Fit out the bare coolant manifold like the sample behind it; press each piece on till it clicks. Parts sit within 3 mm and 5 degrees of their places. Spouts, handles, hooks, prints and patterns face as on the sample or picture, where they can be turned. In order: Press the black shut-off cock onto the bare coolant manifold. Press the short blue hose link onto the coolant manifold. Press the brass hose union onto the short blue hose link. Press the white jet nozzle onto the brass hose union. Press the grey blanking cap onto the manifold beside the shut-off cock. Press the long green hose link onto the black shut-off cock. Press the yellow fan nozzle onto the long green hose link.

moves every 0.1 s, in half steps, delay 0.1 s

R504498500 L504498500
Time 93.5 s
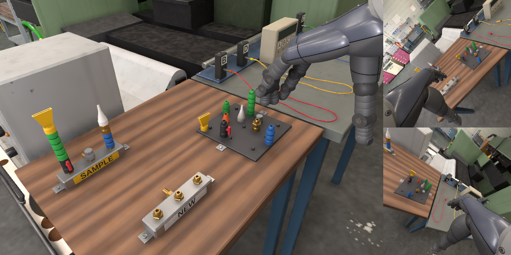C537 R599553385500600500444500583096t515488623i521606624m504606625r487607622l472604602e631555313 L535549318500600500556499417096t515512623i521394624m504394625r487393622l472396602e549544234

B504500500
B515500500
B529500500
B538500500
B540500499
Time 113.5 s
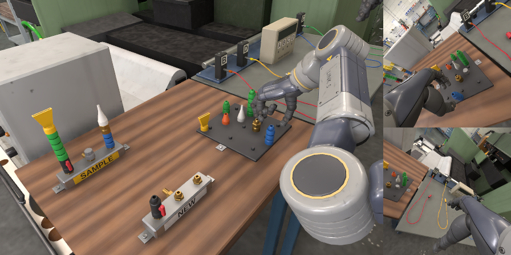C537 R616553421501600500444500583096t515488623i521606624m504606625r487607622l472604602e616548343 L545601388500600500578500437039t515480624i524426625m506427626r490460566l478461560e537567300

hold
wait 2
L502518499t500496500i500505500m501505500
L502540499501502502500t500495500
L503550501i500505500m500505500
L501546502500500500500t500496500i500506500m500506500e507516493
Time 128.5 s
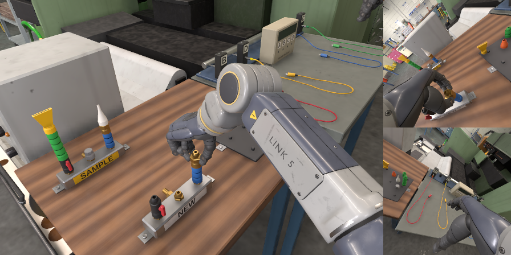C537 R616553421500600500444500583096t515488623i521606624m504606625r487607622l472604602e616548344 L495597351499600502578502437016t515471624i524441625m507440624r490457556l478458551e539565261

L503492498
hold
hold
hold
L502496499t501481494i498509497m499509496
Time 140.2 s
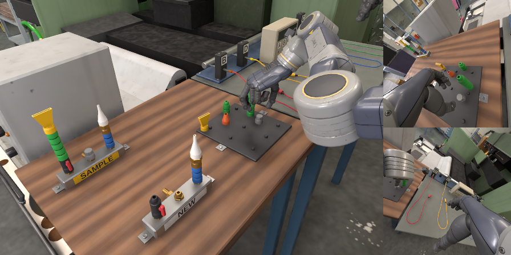C537 R616553421500600500444500583096t515488623i521606624m504606625r487607622l472604602e616548343 L542605412500600500600500501039t515481624i524426626m506426625r490460566l479461560e549559334

L507508507
hold
hold
hold
L502514499t500495500i500505500m501504500
L502528499
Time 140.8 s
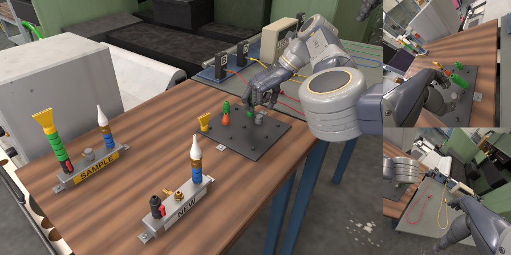C537 R616553421501600500444500583096t515488623i521606624m504606625r487607622l472604602e616548343 L543607413500600500600500502039t515481624i524426626m506426625r490460566l479461560e552559337

L502534496t500495500i500506500m500504500
L502532496t500496500i500506500m500504500
L502524499t500496500i500506500m500504500
L502514499t500496500i500506500m500504500
L502506499t500496500i500506500m500504500
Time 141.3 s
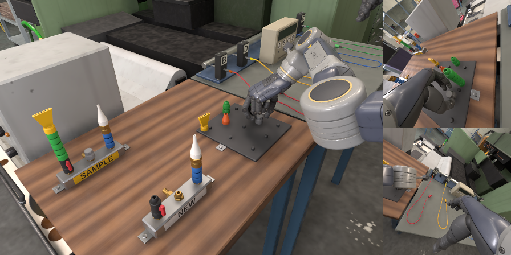C537 R616553421501600500444500583096t515488623i521606624m504606625r487607622l472604602e616548343 L543615413500600500600500502025t515474624i524435626m506432625r490460566l479461560e554563337

Lt500496500i500506500m500504501
Lt500501500i500506500m500504501
Lt500501500i500501499m500505500
Lm500506499
L503496498m500506499
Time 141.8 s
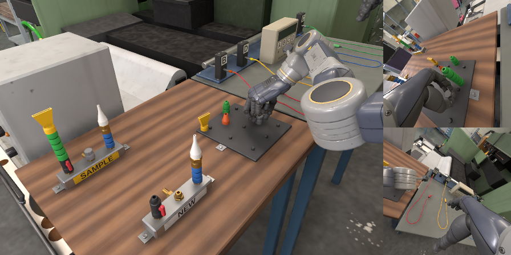C537 R616553421500600500444500583096t515488623i521606624m504606625r487607622l472604602e616548343 L543616413500600500600500502018t515473625i524441626m506438626r490460566l479461560e554563337

L503490498t501492498i499505499m500502499
L501482497t501481495i498510498m499506497r500500497l500500498
L495472492501502502500t501478493i498511497m499507496
L489462483501506502500t501481494i498509497r500500497l501500497
L479454468500512500500i498509497m500509496r500500497l501500497e460484464
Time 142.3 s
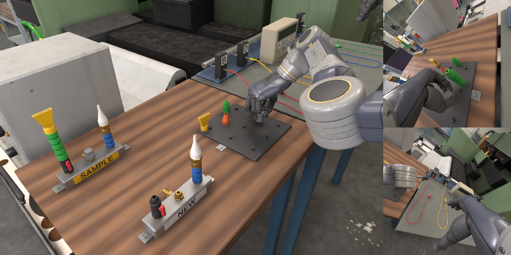C537 R616553421500600500444500583096t515488623i521606624m504606625r487607622l472604602e616548343 L542612413500600500600500502014t515471624i524443625m506440625r490460564l479461558e553562336

L468448454500518500500r500500497
L458442442500522500500t501481494i498510496r500500497l500500497
L453440435500524500500r500500497
L451438432500526500500t501483495l500500498
L450440433500526500500t502480493i498510496m499510495r500499497l500499498e458478416
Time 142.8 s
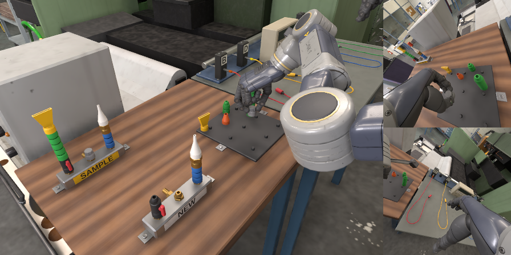C537 R616553421501600500444500583096t515488623i521606624m504606625r487607622l472604602e616548343 L532598400500600501599500485013t515470624i524444625m506440625r491460560l479461554e540559320

L450442433500526500500t502482495i498509497m499509496
L450444430498528501500
L449446428498528501500r499499499l500499499
L447448429500528500500e487484413
L446450428500528500500t501482494r499499499l500499499e492482410
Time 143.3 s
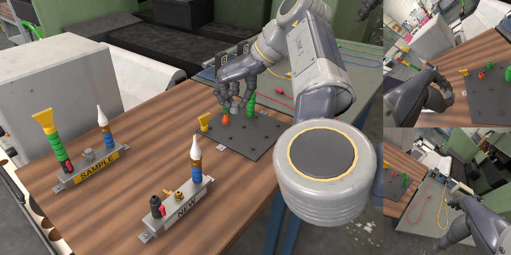C537 R616553421500600500444500583096t515488623i521606624m504606625r487607622l472604602e616548343 L518583381499600500592501460013t515470624i523443626m506440625r490459557l479460552e531555296

L445452426500528500500r500499499l500499499
L445458426500530500500r500498499
L444462424500530500500
L442470421500530500500t501480494i498511496m500510496e515498431
L441482419498532501500t502478492i498512495m500511495e517498437
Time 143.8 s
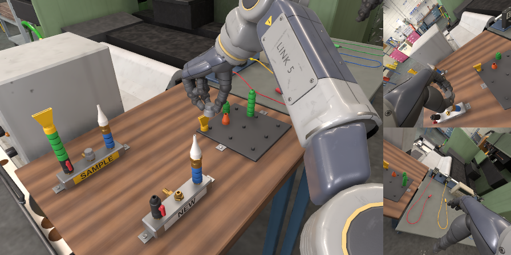C537 R616553421501600500444500583096t515488623i521606624m504606625r487607622l472604602e616548344 L502571361500600501577500437013t515470624i523443626m506440625r490457556l478458551e531552273

L443500422498530501500t502475491i498513494m500512494
L450520430500526500500
L462548448500520500500i497512495
L476572466499514503500
L488588481499508503500e526548485
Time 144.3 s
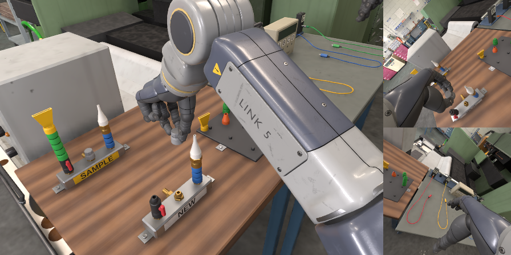C537 R616553421501600500444500583096t515488623i521606624m504606625r487607622l472604602e616548344 L487575342501600501559500419012t513470624i524445625m507440625r490457556l478458551e536557260

L497594492500504500500t504479493i497510496m499511495e525546494
L503584498t503483495i498508497m499509496e523544499
L504568500e520536501
L504546500
L503528501
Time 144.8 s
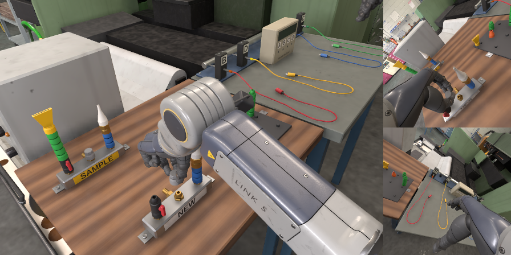C537 R616553421501600500444500583096t515488623i521606624m504606625r487607622l472604602e616548344 L485598340500600501556500417013t514470624i524444625m506440625r490457556l478458551e543569258

L503512501
hold
hold
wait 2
L503506501503500501500
L504514502504500500500
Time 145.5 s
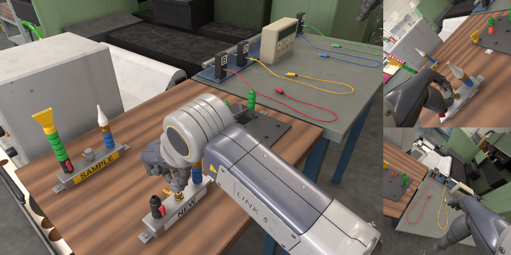C537 R616553421501600500444500583096t515488623i521606624m504606625r487607622l472604602e616548344 L485602340500600500556500417013t514470624i524444625m506440625r490457556l478458551e544571258

L504518502505500497500
L503518501
L503520501503500501500
L503520501
L503522501
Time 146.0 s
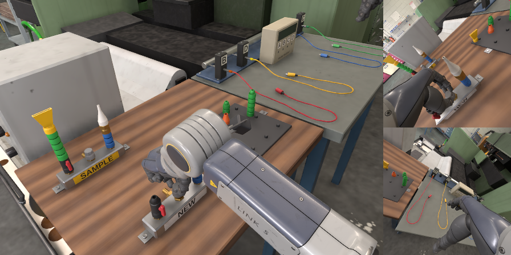C537 R616553421501600500444500583096t515488623i521606624m504606625r487607622l472604602e616548344 L486607341501600504556502417013t514470624i524444625m506440625r490457556l478458551e547574258

L502524499
L502530499t504480494i498510496
L500536500
L499538498t503479493i498509496m500510496r500500501l500500501
L501536497t502477492e504506500
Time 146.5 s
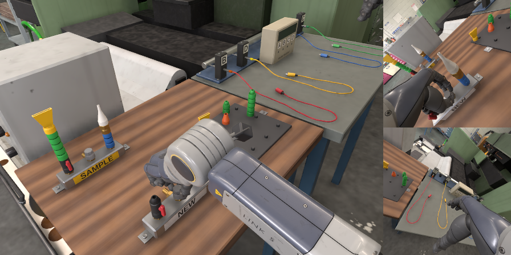C537 R616553421500600500444500583096t515488623i521606624m504606625r487607622l472604602e616548343 L486609341500600505556504417014t515471624i524445625m506441625r490457556l478458551e548576259

L501536497498500497500i497509496m500510496
Lt503475492i497510497
hold
Lt503474491i498512496m499512495r500500499
L501532497
L501522497
L501508497
